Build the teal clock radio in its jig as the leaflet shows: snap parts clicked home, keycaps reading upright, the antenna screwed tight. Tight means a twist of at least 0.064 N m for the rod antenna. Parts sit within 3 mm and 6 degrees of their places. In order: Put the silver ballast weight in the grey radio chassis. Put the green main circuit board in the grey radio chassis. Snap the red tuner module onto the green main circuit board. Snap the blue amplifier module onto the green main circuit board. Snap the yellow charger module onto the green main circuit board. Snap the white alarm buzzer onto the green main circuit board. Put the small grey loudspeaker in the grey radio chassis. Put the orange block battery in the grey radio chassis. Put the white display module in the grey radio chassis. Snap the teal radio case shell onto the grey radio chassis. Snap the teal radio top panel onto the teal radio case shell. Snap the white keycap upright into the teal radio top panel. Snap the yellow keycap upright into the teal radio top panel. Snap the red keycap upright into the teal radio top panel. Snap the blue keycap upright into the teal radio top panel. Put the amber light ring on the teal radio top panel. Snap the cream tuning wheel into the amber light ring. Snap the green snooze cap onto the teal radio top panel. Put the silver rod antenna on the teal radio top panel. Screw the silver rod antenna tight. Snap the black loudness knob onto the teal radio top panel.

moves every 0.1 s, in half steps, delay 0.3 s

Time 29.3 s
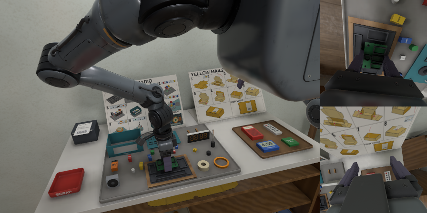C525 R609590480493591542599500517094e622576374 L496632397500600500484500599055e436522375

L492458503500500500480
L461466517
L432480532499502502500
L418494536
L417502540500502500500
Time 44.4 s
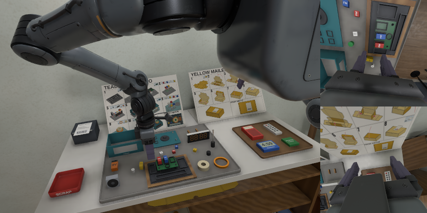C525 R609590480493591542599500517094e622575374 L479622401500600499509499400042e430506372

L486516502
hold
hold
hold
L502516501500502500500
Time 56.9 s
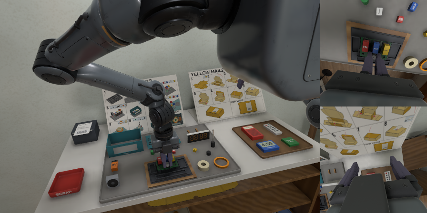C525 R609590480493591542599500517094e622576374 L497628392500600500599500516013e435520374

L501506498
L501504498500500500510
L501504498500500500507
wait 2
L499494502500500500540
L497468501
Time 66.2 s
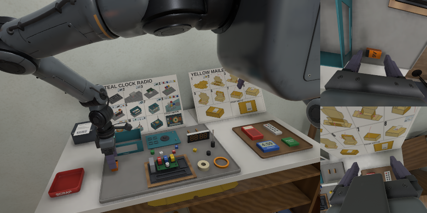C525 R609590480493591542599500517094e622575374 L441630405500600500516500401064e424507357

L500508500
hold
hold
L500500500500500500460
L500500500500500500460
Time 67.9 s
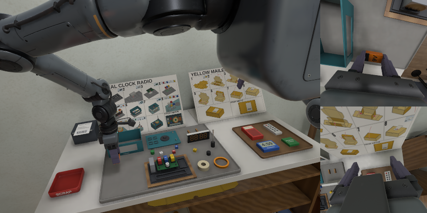C525 R609590480493591542599500517094e622575374 L447624405500600500517500401047e424505355

L600466490e513498546
L602474491e520500560
L602482491
L604492490
L604504490
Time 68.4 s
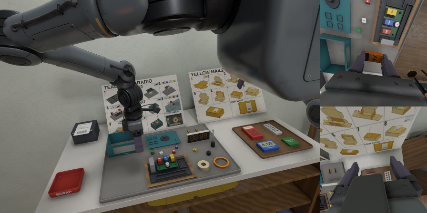C525 R609590480493591542599500517094e622576374 L474612403500600500516500401047e425503361

L602520491
L593538491
L575560492
L552574494
L529566496e532538517
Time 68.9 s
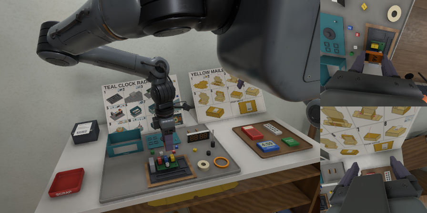C525 R609590480493591542599500517094e622576374 L502613400500600500516500401047e436510382

L512548499
L502524501
L498508499
hold
hold
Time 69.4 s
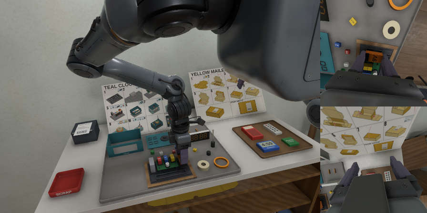C525 R609590480493591542599500517094e622576374 L512629399500600500516500401047e448522391

L502502501
L502508501
L500516500
L500520500
L500514500
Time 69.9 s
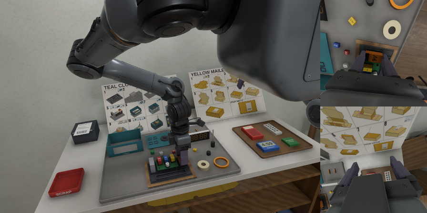C525 R609590480493591542599500517094e622576374 L512630399500600500517500401047e448522390

hold
hold
L500500500
hold
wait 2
L500500500500500500510
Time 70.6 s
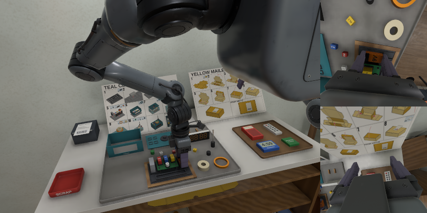C525 R609590480493591542599500517094e622576374 L512633400500600500517500401047e449524390

L500500500500500500507
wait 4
L502492501
L503470504
L509454518500500500476
L527454546
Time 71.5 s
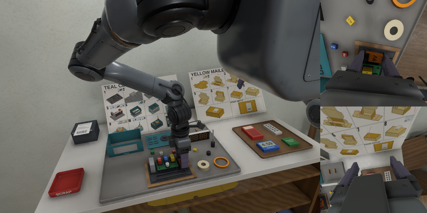C525 R609590480493591542599500517094e622576374 L512633399500600500517500401054e449524390

L544464570
L552476582
L549488583
L549494583
L551498584
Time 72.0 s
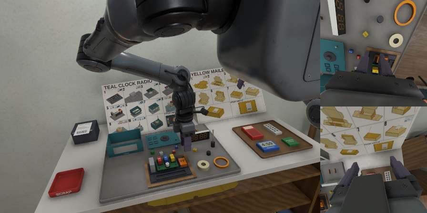C525 R609590480493591542599500517094e622576374 L519622411500600500516500401030e453519396

L549502579
L542506569
L531510550
L518510531
L507506514
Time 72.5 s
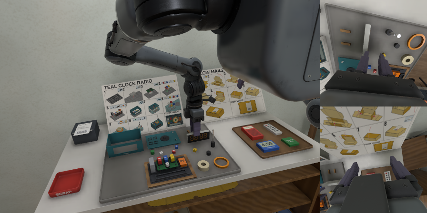C525 R609590480493591542599500517094e622576374 L532622433500600499516499401030e470519408

hold
hold
hold
L502520501
L502540501
L503540499
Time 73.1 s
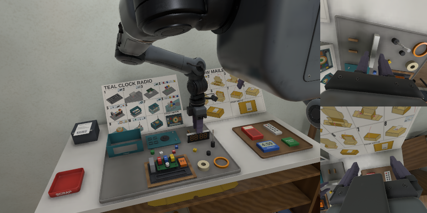C525 R609590480493591542599500517094e622576374 L535623439500600500516500401030e477520410

L500526500
L497514501
hold
hold
L502498501500500500470
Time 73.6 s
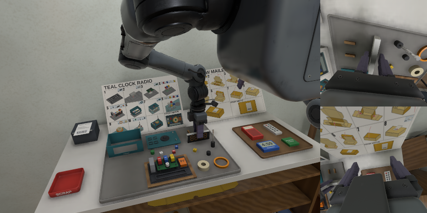C525 R609590480493591542599500517094e622576374 L536631439500600500516500401030e480524410

hold
hold
hold
hold
hold
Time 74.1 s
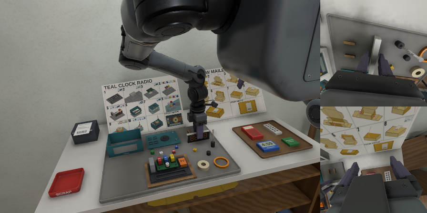C525 R609590480493591542599500517094e622576374 L536631439500600500516500401030e480524410

hold
hold
L500496500
L499472497
L495448493
L474444466
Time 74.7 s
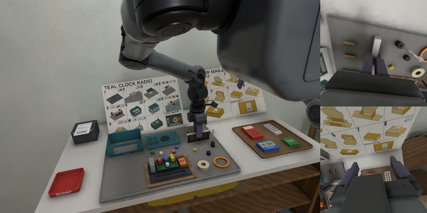C525 R609590480493591542599500517094e622576374 L536631439500600500516500401013e480524410

L456452435
L444462418
L442468417
L443472415
L441478414e430480456
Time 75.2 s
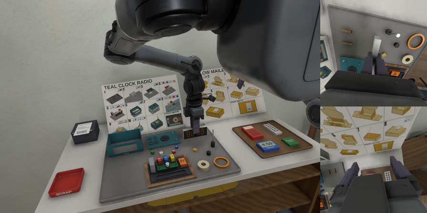C525 R609590480493591542599500517094e622576374 L529619429500600500516500401013e470518408

L441484414
L441488414
L442500412
L443514415
L449534425
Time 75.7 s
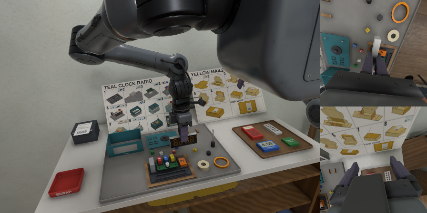C525 R609590480493591542599500517094e622576374 L513612406500600500516500401013e449513395

L459550438
L475554464
L490546484
L497526496
hold
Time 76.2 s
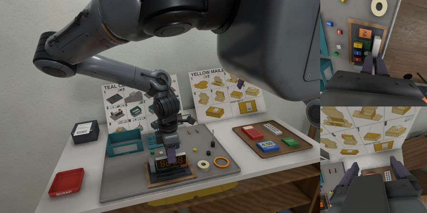C525 R609590480493591541599500517094e622576374 L500620386500600499516499401013e435516377

hold
hold
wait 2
L500504500
L501510503
L502518501
